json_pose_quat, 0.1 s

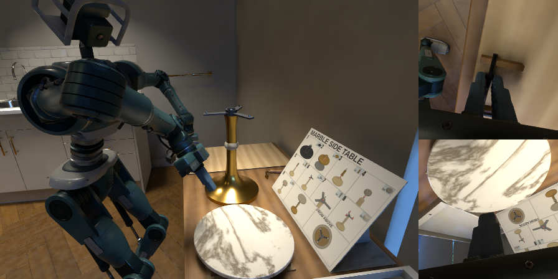R 443 -204 196, 55 -18 -82, 32 95 0, 0. L 276 381 29, 1 0 -100, 98 19 1, 10. Base. Camera 496 -785 559, -8 93 -35, 100 8 -4
{"right": {"position": [0.443, -0.204, 0.196], "rotation": [0.299, 0.153, 0.941, -0.049], "gripper": 0.000}, "left": {"position": [0.276, 0.381, 0.029], "rotation": [0.001, 0.638, 0.770, 0.004], "gripper": 0.010}, "base": [0.000, 0.000, 0.000]}

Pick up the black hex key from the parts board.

{"right": {"position": [0.443, -0.204, 0.195]}, "left": {"gripper": 0.000}}
